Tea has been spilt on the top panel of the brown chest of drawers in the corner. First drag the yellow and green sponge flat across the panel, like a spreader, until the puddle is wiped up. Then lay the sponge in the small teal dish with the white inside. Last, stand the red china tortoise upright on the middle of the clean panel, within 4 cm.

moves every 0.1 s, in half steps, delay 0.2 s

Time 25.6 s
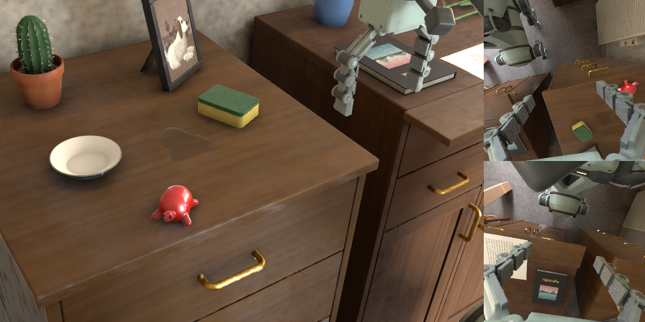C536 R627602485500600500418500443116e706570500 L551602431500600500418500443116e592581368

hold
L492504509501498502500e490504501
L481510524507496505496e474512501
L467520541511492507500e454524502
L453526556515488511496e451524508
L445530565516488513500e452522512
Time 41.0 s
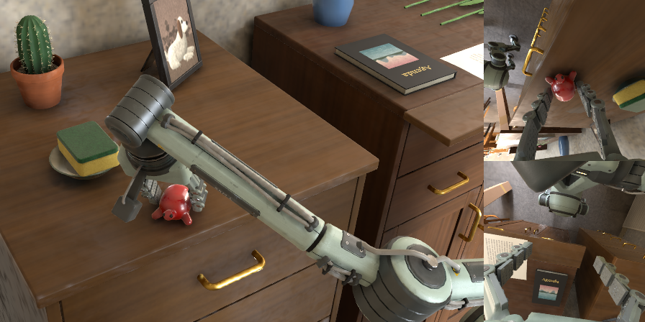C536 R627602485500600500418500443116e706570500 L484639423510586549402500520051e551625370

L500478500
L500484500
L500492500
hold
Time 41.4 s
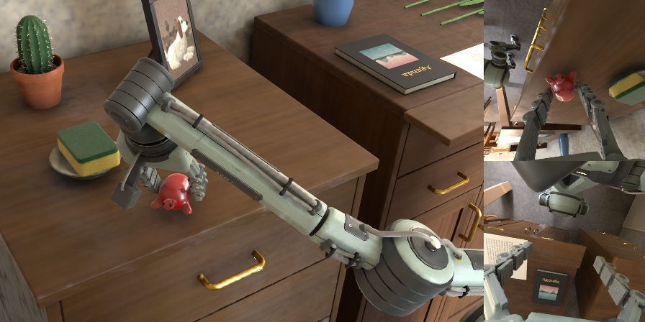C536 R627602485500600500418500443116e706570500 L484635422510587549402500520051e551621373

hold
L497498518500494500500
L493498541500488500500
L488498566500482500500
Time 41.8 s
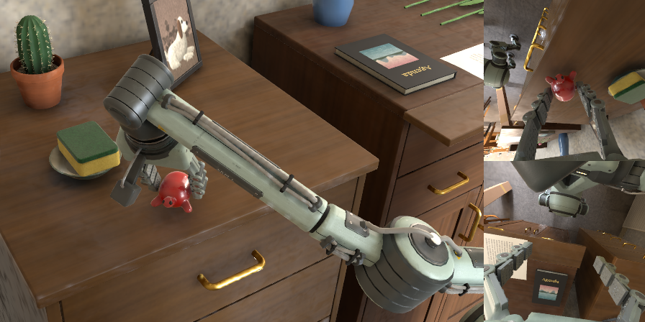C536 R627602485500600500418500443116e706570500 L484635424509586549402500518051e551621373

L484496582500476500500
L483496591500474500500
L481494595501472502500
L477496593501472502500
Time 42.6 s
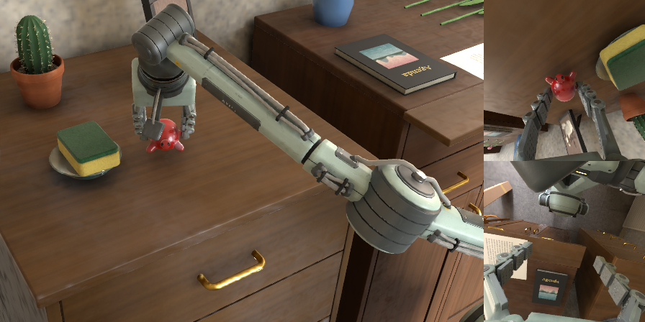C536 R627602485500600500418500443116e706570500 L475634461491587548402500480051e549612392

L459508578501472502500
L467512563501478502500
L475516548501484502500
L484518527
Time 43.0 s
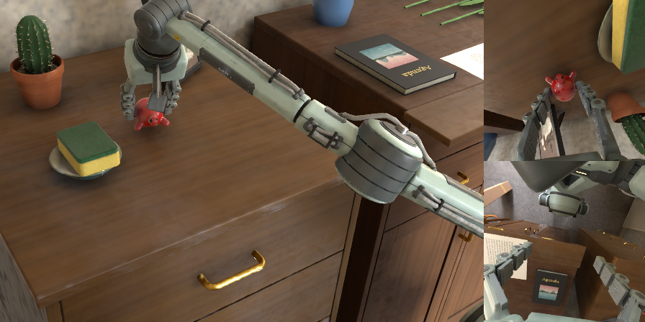C536 R627602485500600500418500443116e706570500 L466637479481587545408500461051e548611411

L490518513
L497514505
L497510503
L498504501
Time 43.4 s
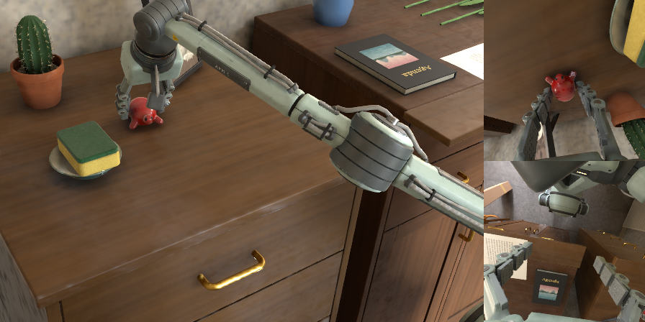C536 R627602485500600500418500443116e706570500 L464640482480587545409500459051e548612414

hold
hold
hold
L500500500500500500527
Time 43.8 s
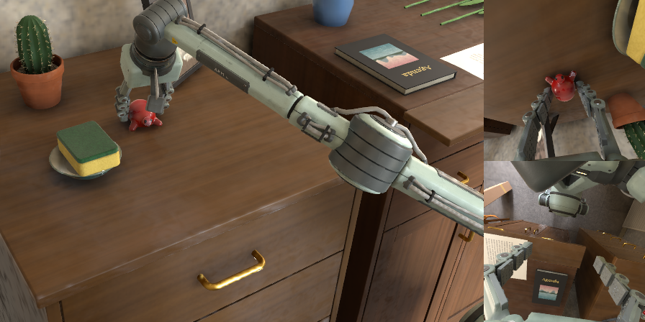C536 R627602485500600500418500443116e706570500 L464641482480587545409500459051e548613414

hold
hold
hold
hold
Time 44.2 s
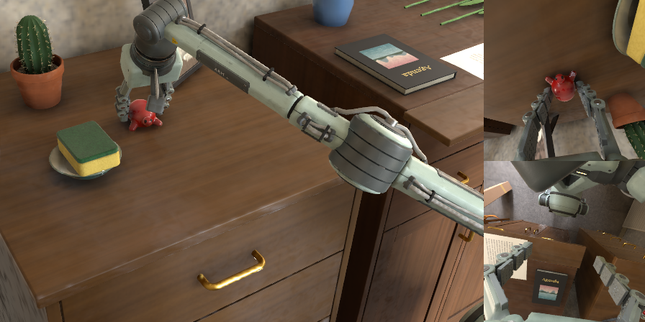C536 R627602485500600500418500443116e706570500 L464641482479587545409500459060e548613414

hold
L502498499
L503490495
L505478490
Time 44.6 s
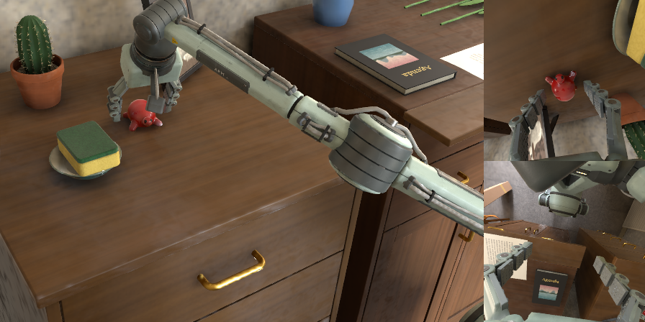C536 R627602485500600500418500443116e706570500 L464641482480587545409500459078e548613414

L507462486
L511452482500500500507
L522446476
L535446473500500500521e517464459
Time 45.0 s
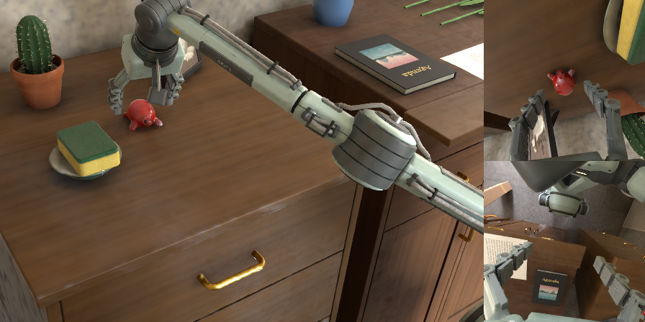C536 R627602485500600500418500443116e706570500 L467632479479587546409500459078e549610414

L546446471
L556448470500500500533
L559452470
L556456473499500498521
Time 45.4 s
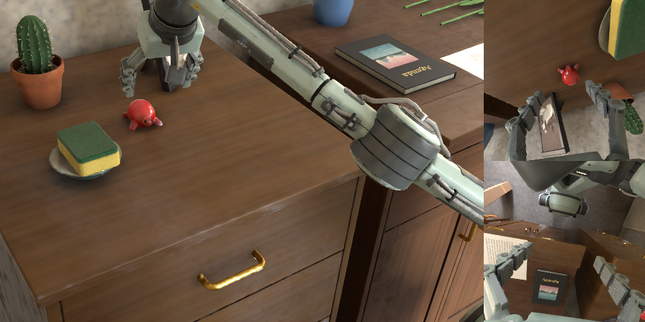C536 R627602485500600500418500443116e706570500 L477620473479586546409500458101e553603402

L541468480
L526480488
L513492494
L504496499
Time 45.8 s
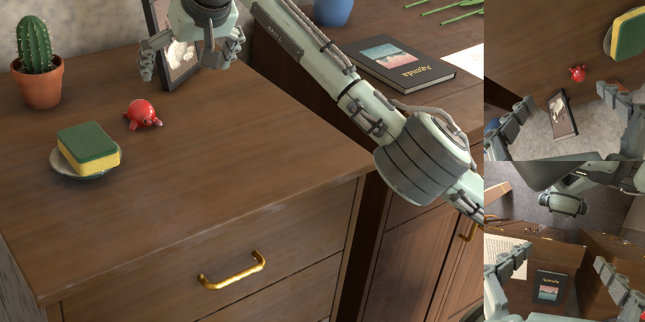C536 R627602485500600500418500443116e706570500 L485614469479587545409499458116e557599393

hold
hold
hold
L500500500
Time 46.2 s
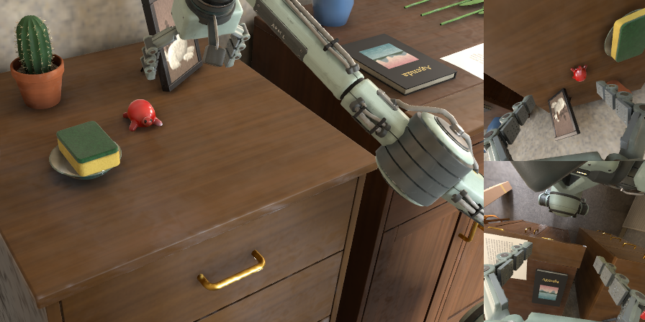C536 R627602485500600500418500443116e706570500 L486613469479587545409500458116e557599393

hold
hold
hold
hold
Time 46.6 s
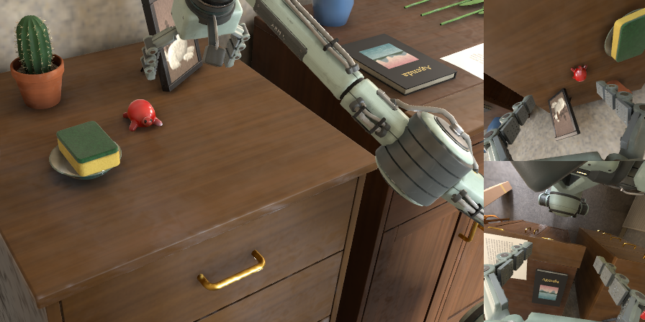C536 R627602485500600500418500443116e706570500 L486613469479587545409500458116e557599393

hold
hold
hold
hold
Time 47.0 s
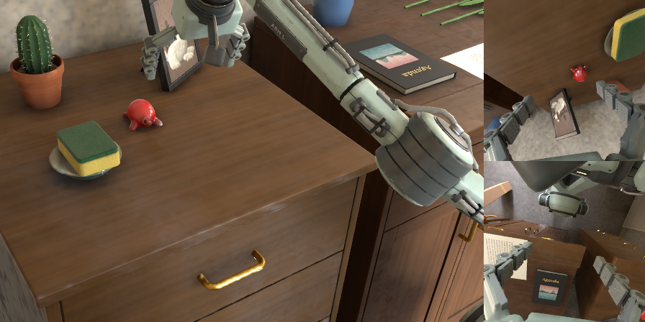C536 R627602485500600500418500443116e706570500 L486613469479587545409500458116e557599393

hold
hold
hold
hold
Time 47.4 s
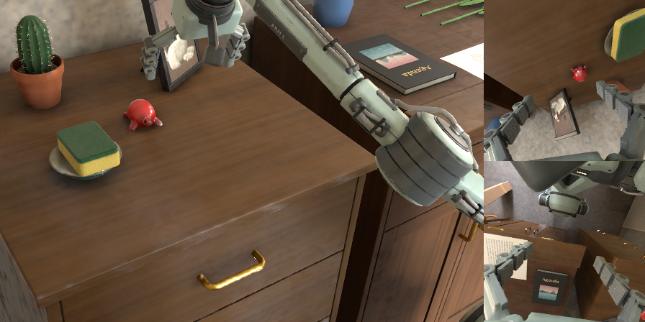C536 R627602485500600500418500443116e706570500 L486613469479587545409500458116e557599393

done
